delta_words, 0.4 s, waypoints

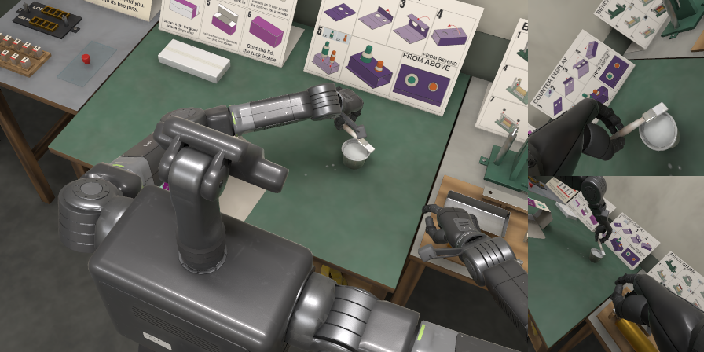R 374 1038 601, -7 98 21, 2 -21 98, 0, tips 32 78 95, 29 110 121, 5 40 64, -10 38 59, -22 37 54. L 216 1080 957, -4 98 19, -70 11 -70, 8, tips 15 -35 124, 24 -58 125, 6 -59 125, -10 -42 56, -22 -42 51. Base. Camera 1976, 1 81 59, 100 -1 0

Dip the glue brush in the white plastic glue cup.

R right 0t500500501i500500500m500500500r500500500l500500500 L right 17 up 19 away 18 tipaway 12 cw 20 close 8t501490497i499506498m500505498r500500501l501501501 B500500500
